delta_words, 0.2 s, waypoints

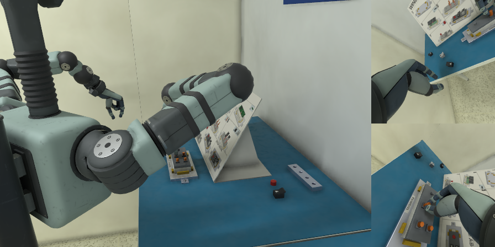R -59 455 955, -2 100 3, 12 -3 99, 0, tips 12 31 105, 13 47 106, 6 38 53, -8 36 47. L -293 368 1125, 0 100 0, -84 0 -55, 8, tips 13 -25 105, 13 -54 106, 5 -36 62, -8 -34 55. Base. Camera 517, -2 35 94, 100 6 0

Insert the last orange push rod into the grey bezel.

R down 3 open 1t501511496i501490496m500500500r500500500 L right 0 tipaway 0 open 1t500500500i500500500m500500500r500500500 B500500500
